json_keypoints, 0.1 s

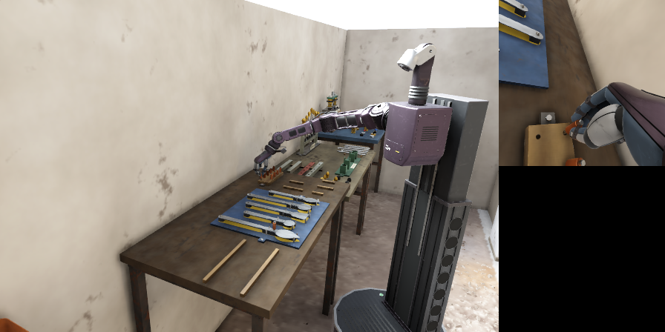R 530 -460 875, 0 0 -100, 98 19 0, 4, tips 12 32 104, 20 50 106, 6 48 105, -8 34 52, -18 33 47. Base. Camera 922 1104 1462, -20 -93 -32, -98 20 1
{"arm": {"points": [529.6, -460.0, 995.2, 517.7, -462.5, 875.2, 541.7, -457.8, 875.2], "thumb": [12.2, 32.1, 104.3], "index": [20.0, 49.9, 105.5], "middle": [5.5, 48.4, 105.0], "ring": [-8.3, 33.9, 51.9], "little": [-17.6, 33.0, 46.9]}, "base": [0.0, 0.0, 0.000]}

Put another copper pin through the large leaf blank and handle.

{"arm": {"points": [532.9, -442.6, 1024.7, 523.1, -444.6, 904.7, 542.7, -440.8, 904.7], "thumb": [13.3, 41.3, 101.1], "index": [18.8, 44.7, 104.2], "middle": [5.0, 44.8, 103.4], "ring": [-8.3, 33.9, 49.9], "little": [-17.4, 33.0, 45.6]}}
